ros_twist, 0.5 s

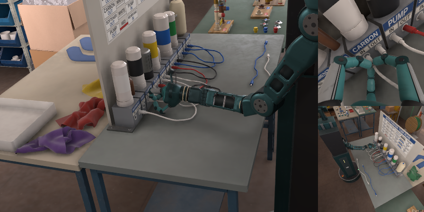R -110 -614 42, -24 -86 -44, -41 50 -76, 7, tips 0 -8 131, 12 7 138, -12 7 138. Base. Camera 1211 -18 850, -79 -35 -50, -33 94 -12

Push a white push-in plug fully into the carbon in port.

twist: {linear: {x: 0.000, y: -0.011, z: 0.001}, angular: {x: 0.00, y: 0.00, z: 0.00}}
gripper: {position: 0.008}
thumb: {thumb_x: 0.000, thumb_y: 0.000, thumb_z: 0.000}
index: {index_x: 0.000, index_y: 0.000, index_z: 0.000}
middle: {middle_x: 0.000, middle_y: 0.000, middle_z: 0.000}
cmd_vel: {linear: {x: 0.000, y: 0.000}, angular: {z: 0.000}}
